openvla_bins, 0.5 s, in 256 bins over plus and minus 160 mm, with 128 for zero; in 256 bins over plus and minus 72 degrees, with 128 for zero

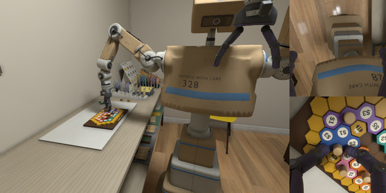R -256 84 998, 0 94 35, 53 29 -79, 24, tips 0 -21 146, 0 20 147. L 292 -98 416, 1 95 33, -94 -11 33, 126, tips 0 75 146, 0 -74 147. Base. Camera 455, 0 -95 -33

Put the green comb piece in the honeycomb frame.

121 103 141 127 131 129 49 128 128 128 128 128 128 128 128 128 128 128 128 255 128 128 128 128 128 128 128 128 128
